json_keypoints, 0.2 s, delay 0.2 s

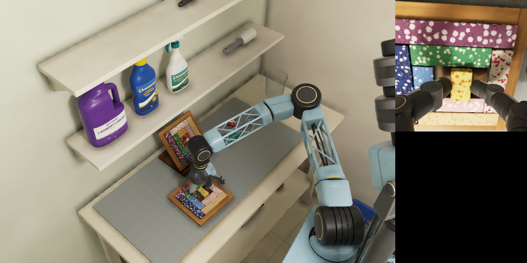R 628 -13 58, -2 -3 -100, -20 -98 3, 23, tips 0 -24 176, 30 95 176, 0 22 177, -30 98 175. Base. Camera 25 853 1494, 41 -57 -71, -83 -56 -3
{"arm": {"points": [629.6, -10.4, 178.4, 631.9, 7.8, 57.9, 623.3, -34.7, 59.1], "thumb": [0.0, -24.5, 175.6], "index": [30.3, 95.5, 175.8], "middle": [0.0, 22.2, 177.4], "ring": [-30.3, 98.0, 175.4]}, "base": [0.0, 0.0, 0.000]}

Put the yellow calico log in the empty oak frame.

{"arm": {"points": [627.9, -9.3, 169.0, 630.3, 1.4, 48.6, 624.6, -26.9, 49.4], "thumb": [0.0, -15.2, 172.2], "index": [30.3, 95.6, 175.8], "middle": [0.0, 6.6, 171.6], "ring": [-30.3, 97.7, 175.6]}, "base": [-0.1, 0.0, 0.000]}
